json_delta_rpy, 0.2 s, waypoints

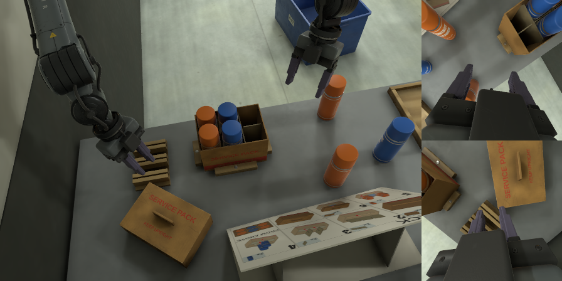R 650 -308 145, 21 27 -94, 78 -62 0, 30. L 530 123 187, 26 -27 -93, -71 -70 0, 72. Base. Camera 1050 -126 819, -54 -1 -84, 14 98 -10

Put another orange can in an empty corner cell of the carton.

{"right": {"position": {"x": 0.4, "y": -0.2, "z": 0.3}}, "left": {"position": {"x": -13.8, "y": 50.1, "z": -2.8}, "rotation": {"roll": 0.0, "pitch": 0.1, "yaw": 0.0}}}
